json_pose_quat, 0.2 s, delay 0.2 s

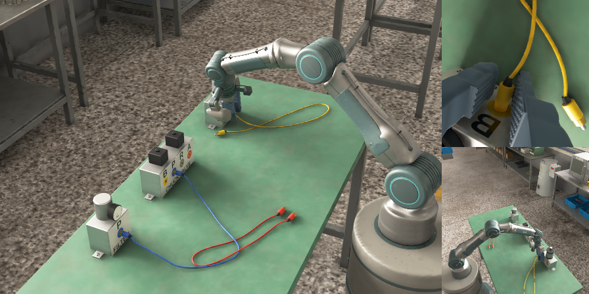R 712 -140 43, 5 -35 -93, -15 92 -36, 20. Base. Camera -301 1374 1180, 47 -67 -57, -82 -57 -1
{"arm": {"position": [0.712, -0.140, 0.043], "rotation": [0.011, -0.077, 0.980, -0.182], "gripper": 0.020}, "base": [0.000, 0.000, 0.000]}

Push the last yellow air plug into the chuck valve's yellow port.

{"arm": {"position": [0.704, -0.137, 0.055], "rotation": [0.014, -0.076, 0.980, -0.181], "gripper": 0.023}}
